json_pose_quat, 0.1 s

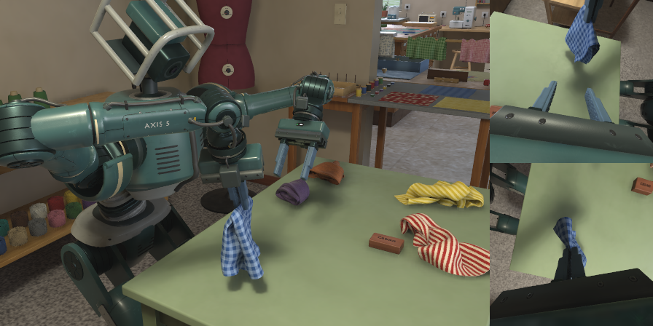R 387 -145 973, -3 32 -95, 88 45 13, 4. L 396 45 973, 6 -65 -76, -100 -2 -6, 55. Base. Camera 844 -821 1362, -52 78 -35, 84 55 -2
{"right": {"position": [0.387, -0.145, 0.973], "rotation": [0.097, -0.506, -0.846, -0.133], "gripper": 0.004}, "left": {"position": [0.396, 0.045, 0.973], "rotation": [0.221, 0.664, -0.663, 0.266], "gripper": 0.055}, "base": [0.000, 0.000, 0.000]}

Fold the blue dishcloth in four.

{"right": {"position": [0.393, -0.143, 0.975], "rotation": [0.108, -0.563, -0.809, -0.132], "gripper": 0.006}, "left": {"position": [0.391, 0.030, 0.973], "rotation": [0.247, 0.669, -0.642, 0.280], "gripper": 0.059}}
